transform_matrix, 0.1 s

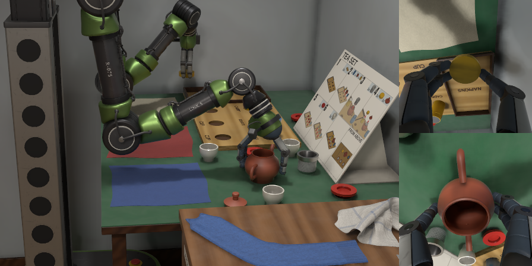R 500 -263 41, 0 0 -100, -85 53 0, 94, tips 0 -57 146, 12 54 147, -12 55 147. L 350 414 112, 0 -1 -100, 18 98 -1, 47, tips 0 32 145, 12 -33 146, -12 -31 146. Base. Camera 159 -1870 763, 10 93 -36, 100 -10 2
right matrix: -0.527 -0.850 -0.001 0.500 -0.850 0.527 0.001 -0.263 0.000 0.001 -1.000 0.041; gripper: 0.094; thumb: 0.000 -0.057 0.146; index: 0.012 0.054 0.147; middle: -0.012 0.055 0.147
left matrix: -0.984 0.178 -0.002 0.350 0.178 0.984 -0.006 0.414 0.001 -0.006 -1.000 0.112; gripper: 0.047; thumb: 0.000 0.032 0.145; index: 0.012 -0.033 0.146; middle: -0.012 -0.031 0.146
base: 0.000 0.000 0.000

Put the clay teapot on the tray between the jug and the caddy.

right gripper: 0.078; thumb: 0.000 -0.045 0.146; index: 0.012 0.045 0.147; middle: -0.012 0.046 0.147
left gripper: 0.032; thumb: 0.000 0.019 0.142; index: 0.012 -0.020 0.144; middle: -0.012 -0.021 0.145
